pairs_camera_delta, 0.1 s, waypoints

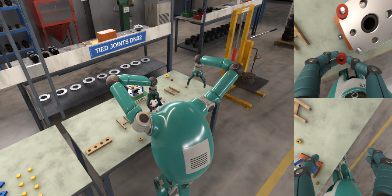R 423 -113 1688, 5 82 57, 96 11 -26, 121, tips 0 -70 145, 12 68 146, -12 68 147. L 53 74 1566, 5 82 57, 99 -14 10, 15, tips 0 15 142, 12 -17 145, -12 -18 145. Base. Camera 1111, -5 -82 -57

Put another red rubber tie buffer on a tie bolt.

R: position x=+0 y=-1 z=+0 rotation rx=-0.2 ry=-0.5 rz=-0.5 grip=-1 thumb thumb_x=+0 thumb_y=-1 thumb_z=+0 index index_x=+0 index_y=+0 index_z=+0 middle middle_x=+0 middle_y=+0 middle_z=+0 | L: position x=+46 y=-4 z=-5 rotation rx=+0.6 ry=+6.8 rz=+3.8 grip=-14 thumb thumb_x=+0 thumb_y=-25 thumb_z=-14 index index_x=+0 index_y=+21 index_z=-9 middle middle_x=+0 middle_y=+24 middle_z=-11 | base forward=+0 left=+0 turn_left=+0.0
